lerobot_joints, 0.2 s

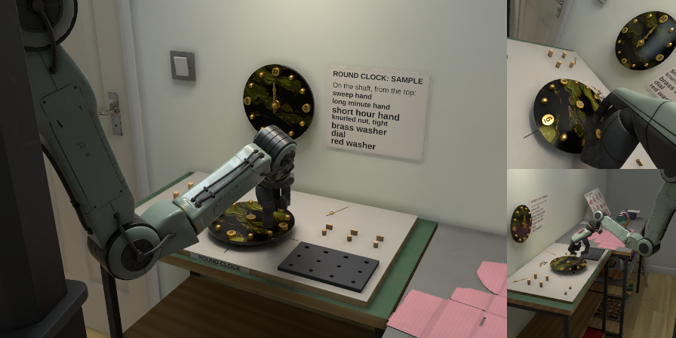R joints 39 9 103 27 -85 -43, 535 -230 924, 1 0 -100, 99 15 1, 8, tips 22 37 129, 24 76 131, 8 52 89, -13 48 79. Torso joints 741. Base. Camera -572 -467 1517, 90 22 -38, 23 -97 -2
{"j1.pos": 38.7, "j2.pos": 8.5, "j3.pos": 103.5, "j4.pos": 26.9, "j5.pos": -85.1, "j6.pos": -43.2, "grip.pos": 7, "thumb_x.pos": 21.7, "thumb_y.pos": 36.8, "thumb_z.pos": 128.7, "index_x.pos": 23.6, "index_y.pos": 75.8, "index_z.pos": 130.9, "middle_x.pos": 8.3, "middle_y.pos": 52.0, "middle_z.pos": 89.2, "ring_x.pos": -13.2, "ring_y.pos": 48.3, "ring_z.pos": 79.3, "t1.pos": 741.5, "forward.pos": 0.0, "left.pos": 0.0, "turn_left.pos": 0.0}

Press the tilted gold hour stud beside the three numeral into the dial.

{"j1.pos": 39.9, "j2.pos": 8.1, "j3.pos": 102.6, "j4.pos": 27.4, "j5.pos": -84.7, "j6.pos": -45.0, "grip.pos": 7, "thumb_x.pos": 21.7, "thumb_y.pos": 36.4, "thumb_z.pos": 129.3, "index_x.pos": 23.6, "index_y.pos": 75.7, "index_z.pos": 130.9, "middle_x.pos": 8.2, "middle_y.pos": 52.3, "middle_z.pos": 88.9, "ring_x.pos": -13.3, "ring_y.pos": 49.1, "ring_z.pos": 79.2, "t1.pos": 741.5, "forward.pos": 0.0, "left.pos": 0.0, "turn_left.pos": 0.0}
